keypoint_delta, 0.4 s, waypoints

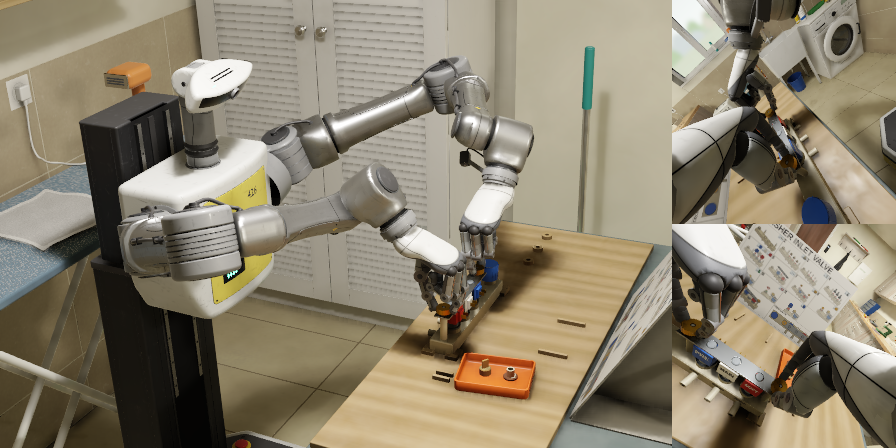R 135 849 1491, 4 100 0, 90 -4 -44, 9, tips 16 33 134, 17 68 136, 7 49 67, -12 47 60. L 208 848 1629, -1 100 -3, 51 3 86, 9, tips 16 -33 134, 17 -67 136, 7 -49 67, -11 -46 60. Base. Camera 954, -2 42 91, 100 6 0

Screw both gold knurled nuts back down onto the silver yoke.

R503500504512500497476500486t501514496i502487496m500500500r500500500 L503500497498500488490500524t501487496i502514496m500500500r500500500 B500500500
